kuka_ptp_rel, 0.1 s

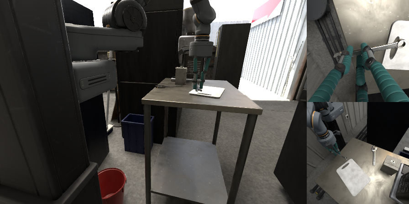R joints 46 -6 34 107 -12 46 9, 450 -348 953, 0 0 -100, 88 48 0, 23. Torso joints 811. Base. Camera -260 -313 1101, 92 24 -32, 25 -97 0

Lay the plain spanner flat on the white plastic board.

PTP_REL {A1 -0.02, A2 -0.01, A3 -0.05, A4 0.07, A5 -0.01, A6 -0.04, A7 0.05}
GRIP(0.0)
SET_base({forward 0.0, left -12.8, turn_left -0.04})
